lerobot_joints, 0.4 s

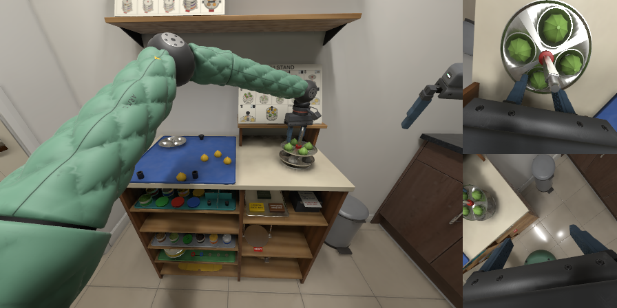R joints 139 69 -104 126 -76 99 -110, 571 -361 280, 33 -9 -94, -26 -97 0, 110. L joints 120 7 -119 75 126 -76 76, 860 -114 99, 0 0 -100, -35 94 0, 46. Torso joints 453. Base. Camera 150 16 397, 84 21 -49, 23 -97 -1
{"right_j1.pos": 139.0, "right_j2.pos": 68.9, "right_j3.pos": -103.5, "right_j4.pos": 126.2, "right_j5.pos": -76.2, "right_j6.pos": 99.5, "right_j7.pos": -109.5, "right_grip.pos": 100, "left_j1.pos": 119.5, "left_j2.pos": 7.1, "left_j3.pos": -119.5, "left_j4.pos": 75.1, "left_j5.pos": 125.6, "left_j6.pos": -76.1, "left_j7.pos": 76.2, "left_grip.pos": 42, "t1.pos": 452.5, "forward.pos": 0.0, "left.pos": 0.0, "turn_left.pos": 0.0}

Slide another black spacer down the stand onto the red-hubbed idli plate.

{"right_j1.pos": 139.0, "right_j2.pos": 68.8, "right_j3.pos": -103.5, "right_j4.pos": 126.2, "right_j5.pos": -76.2, "right_j6.pos": 99.5, "right_j7.pos": -109.5, "right_grip.pos": 100, "left_j1.pos": 120.7, "left_j2.pos": 12.2, "left_j3.pos": -117.0, "left_j4.pos": 79.6, "left_j5.pos": 125.2, "left_j6.pos": -78.8, "left_j7.pos": 64.3, "left_grip.pos": 42, "t1.pos": 452.4, "forward.pos": 0.0, "left.pos": 0.0, "turn_left.pos": 0.0}
